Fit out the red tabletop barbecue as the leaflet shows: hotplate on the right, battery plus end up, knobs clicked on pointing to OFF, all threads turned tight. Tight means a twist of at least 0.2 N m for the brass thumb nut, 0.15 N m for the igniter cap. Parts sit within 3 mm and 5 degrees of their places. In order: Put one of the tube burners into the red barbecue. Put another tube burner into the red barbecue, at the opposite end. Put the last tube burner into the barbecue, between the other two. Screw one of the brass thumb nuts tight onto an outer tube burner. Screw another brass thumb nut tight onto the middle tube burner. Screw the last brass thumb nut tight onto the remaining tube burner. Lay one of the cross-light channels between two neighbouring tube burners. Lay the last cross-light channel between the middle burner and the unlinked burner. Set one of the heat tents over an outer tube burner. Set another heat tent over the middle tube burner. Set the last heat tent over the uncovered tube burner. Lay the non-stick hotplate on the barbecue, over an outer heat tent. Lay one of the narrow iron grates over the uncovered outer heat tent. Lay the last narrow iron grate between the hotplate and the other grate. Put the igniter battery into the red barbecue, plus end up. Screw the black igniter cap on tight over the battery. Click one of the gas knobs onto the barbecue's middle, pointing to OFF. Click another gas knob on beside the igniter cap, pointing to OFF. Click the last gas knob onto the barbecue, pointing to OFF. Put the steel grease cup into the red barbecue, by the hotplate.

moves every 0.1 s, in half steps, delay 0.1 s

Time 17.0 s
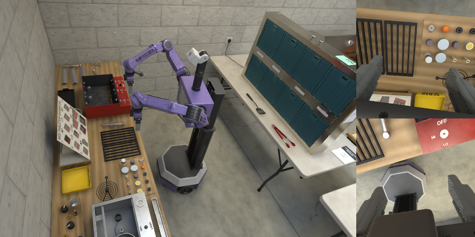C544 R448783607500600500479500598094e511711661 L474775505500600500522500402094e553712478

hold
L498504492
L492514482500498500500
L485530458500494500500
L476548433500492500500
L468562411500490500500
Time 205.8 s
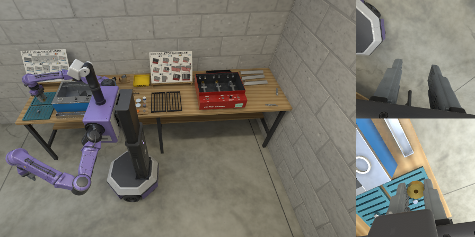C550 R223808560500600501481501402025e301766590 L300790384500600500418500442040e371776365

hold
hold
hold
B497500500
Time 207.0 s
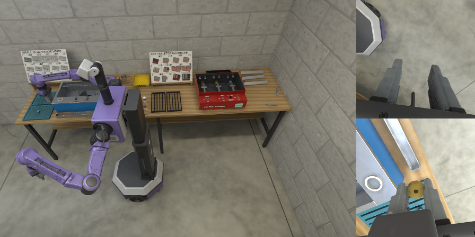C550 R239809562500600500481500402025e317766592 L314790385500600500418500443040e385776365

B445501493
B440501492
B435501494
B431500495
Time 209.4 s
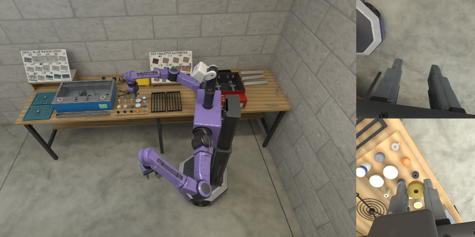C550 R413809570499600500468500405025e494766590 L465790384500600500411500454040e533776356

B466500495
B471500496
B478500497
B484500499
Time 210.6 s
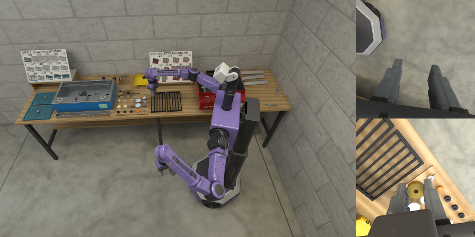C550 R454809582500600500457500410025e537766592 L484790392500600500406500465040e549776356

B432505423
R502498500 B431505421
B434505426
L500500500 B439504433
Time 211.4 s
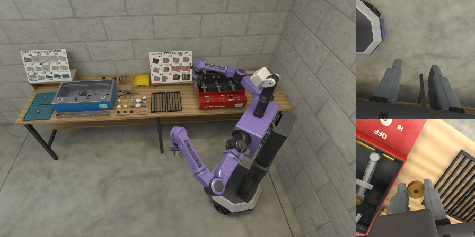C550 R546808607499600500427500432025e625766586 L503790419500600500400500502040e548775362

R494502499 B499500491
R492502500 L496504499 B509500484
B517500469
R499504504 L499500504 B524499454
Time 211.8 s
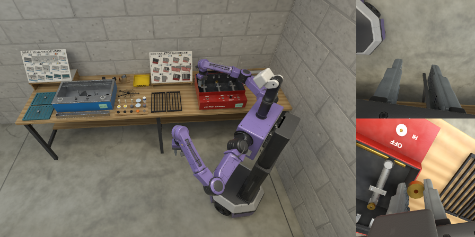C550 R552808608500600501424500435025e631766585 L503790422500600501400500505040e547776364

R504502507 L500498508 B530499441
B536498431
R503502503 B540498425
B543497418
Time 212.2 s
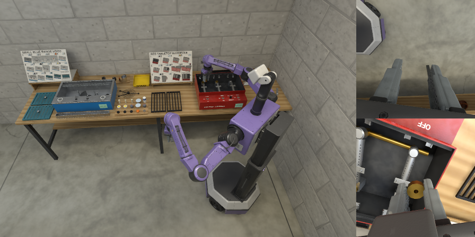C550 R566809627500600500416500446025e641766592 L490790450500600501402500519040e526776385

B545497415
L502498501 B545496414
B544496417
R502500501 B542497421
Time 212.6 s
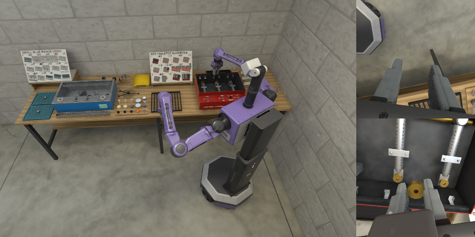C550 R592809652500600500406500466025e658766601 L479790496500600500409500541040e499776425

B539497429
B534498437
B528498448
R499498496 L501498496 B521499462
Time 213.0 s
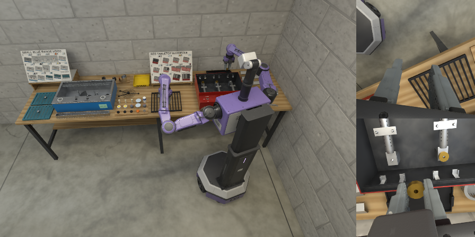C550 R621809669500600500401500486025e675766605 L478790539500600500419500558040e483775466

B514499475
R497496495 L498500492
R495496497 L498500492
hold
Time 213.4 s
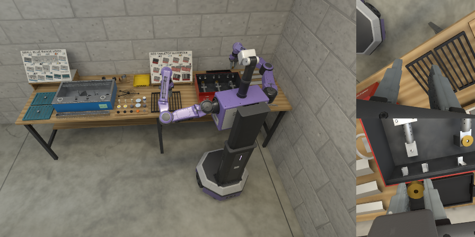C550 R632809674500600500400500494025e681766606 L480790556500600500424500565040e480775482

hold
hold
hold
hold
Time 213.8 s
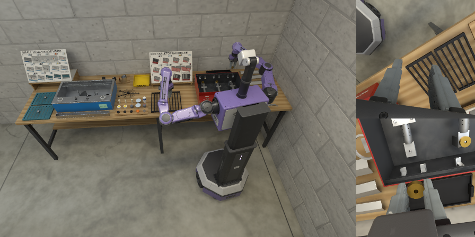C550 R631809673500600500400500494025e680766606 L480790555500600500423500564040e480776481

hold
R502514493
R505534488
R509570479
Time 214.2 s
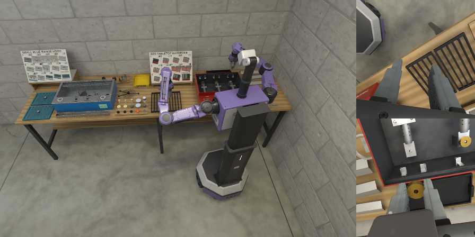C550 R631809673500600500400500494025e680766606 L480790555500600500423500564040e480776481

R512594472
R512606472e539548491
R509598479e527550492
R505572488
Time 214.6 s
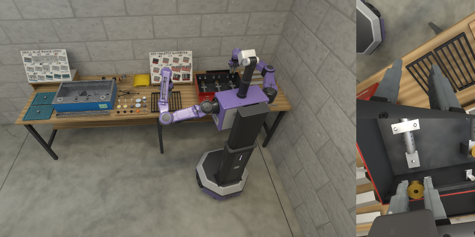C550 R633823669500600500400500494025e687772605 L480790555500600500423500564040e480776481

R501544496
R502520500
hold
hold
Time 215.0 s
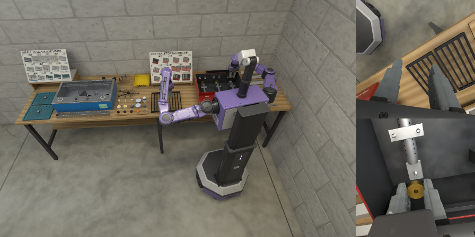C550 R634833668500600500400500494025e689777604 L480790555500600500424500564040e480776481

hold
R500512500
R500526500
R500544500
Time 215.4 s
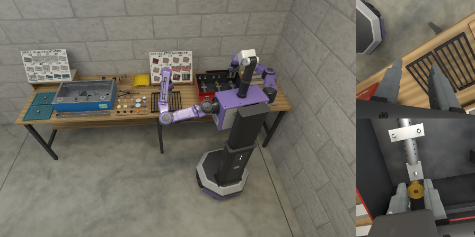C550 R634835668500600500400500494025e689777604 L480790555500600500423500564040e480776481

R500550500
R500546500
R500534500
R500522500
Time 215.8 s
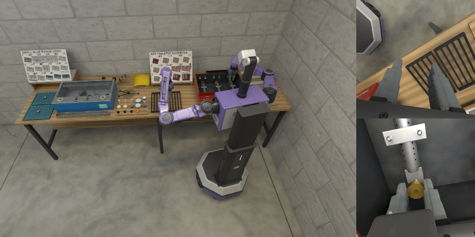C550 R634843668500600500400500494025e688780604 L480790555500600500423500564040e480776481

R500516500
R500510500
hold
hold
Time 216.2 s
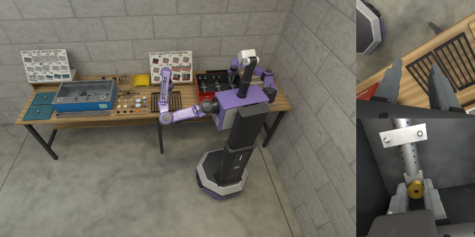C550 R634845668500600500400500494025e688781604 L480790555500600500423500564040e480776481

hold
R500502500500544500500e500504500
R500502500500588500500
R500502500500624500500
R500502500500634500500e499486502
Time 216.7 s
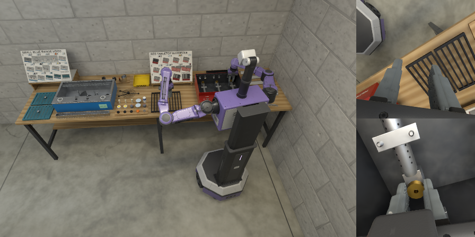C550 R634845668500600500401500515025e688781604 L480790555500600500423500564040e480776481

R500502500500634500500
R502502500500634500500
R502502500500634502500e499486504
R502502500500634500500
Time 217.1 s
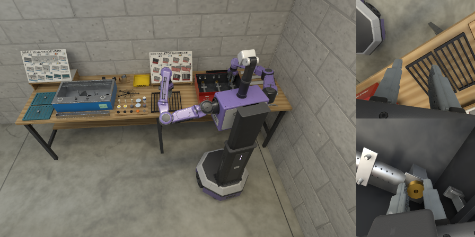C550 R634845668500600500441500581025e687778605 L480790555500600500423500564040e480776481

R502502500500634500500e500488500
R502500500500634500500
R501500498500634500500e500488500
R501500498500634500500
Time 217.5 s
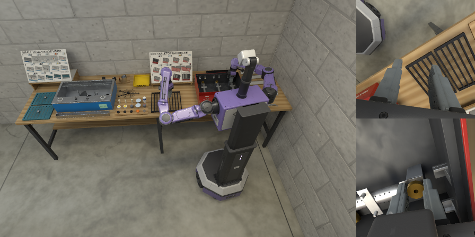C550 R634845668500600501518499598025e687775605 L480790555500600500423500564040e480776481

R501500498500634500500
R501500498500634502500e496482501
R501500498500634502500
R501500498500634502500
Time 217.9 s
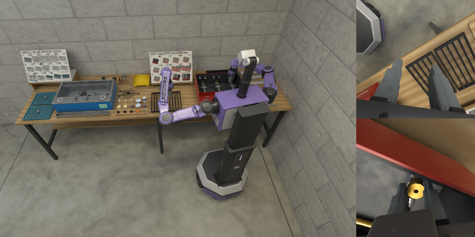C550 R634845668500600501583499555025e686772605 L480790555500600500423500564040e480776481

R501500498498634500500e492482502
R501500498498634500500
R499500496498634500500e492488502
R499500496500634502500
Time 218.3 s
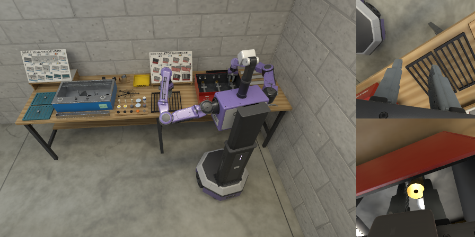C550 R634845668500600501598500478025e686769605 L480790555500600500423500564040e480776481

R499500496500634502500
R500500498500634502500e492476500
R500500498498634500500
R500500498498626500500e488484501
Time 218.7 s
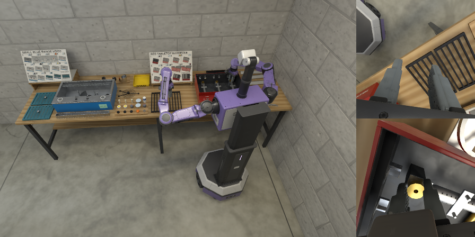C550 R634845668500600501552501414025e684765605 L480790555500600500424500564040e480776481

R500500498500590500500
hold
R500500498500514500500
hold
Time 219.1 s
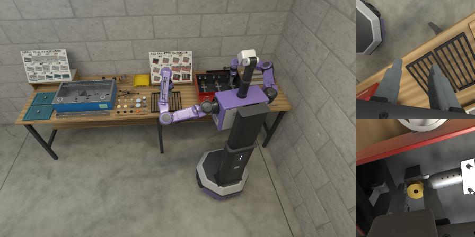C550 R634845668500600501495501400025e683763605 L480790555500600500423500564040e480776481

hold
R500500498500500500510
R500500498500498500507
hold
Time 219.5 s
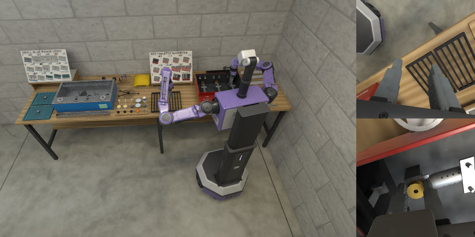C550 R634845668500600501494501400035e683762605 L480790555500600500423500564040e480776481

hold
R500500500500498500500
R500500500500486500500
R498500500500468500500
